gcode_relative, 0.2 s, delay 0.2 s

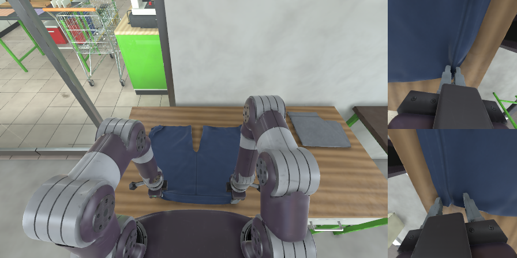R 278 -182 226, -1 0 -100, 100 0 -1, 52. L 286 158 230, 0 1 -100, -100 0 0, 11. Base. Head 0 52. Camera 18 0 1048, 62 0 -79, 0 -100 0

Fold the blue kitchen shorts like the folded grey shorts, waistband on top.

T1 G91 G1 X0.9 Y-0.1 Z15.2 A0.0 B0.0 C0.0 S52.0
T2 G91 G1 X0.0 Y0.0 Z0.0 A0.0 B0.0 C0.0 S6.0
